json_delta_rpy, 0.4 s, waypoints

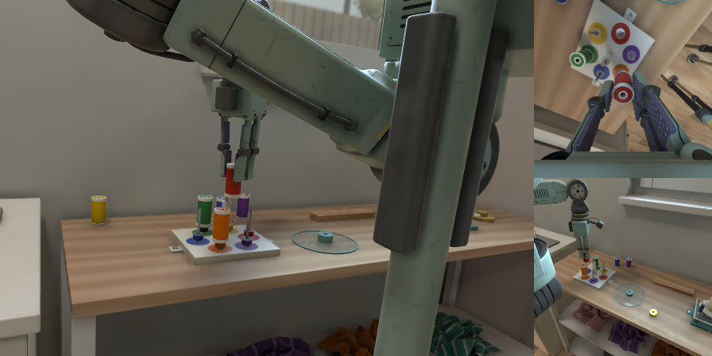R 539 112 157, 0 0 -100, -86 -50 0, 27. Base. Camera -125 406 280, 87 -47 -18, -46 -88 9

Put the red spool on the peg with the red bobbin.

{"arm": {"position": {"x": 38.2, "y": -55.8, "z": -20.2}, "rotation": {"roll": -0.4, "pitch": -0.1, "yaw": 0.0}, "grip": 0.19}, "base": {"forward": -0.1, "left": -0.2, "turn_left": 0.0}}
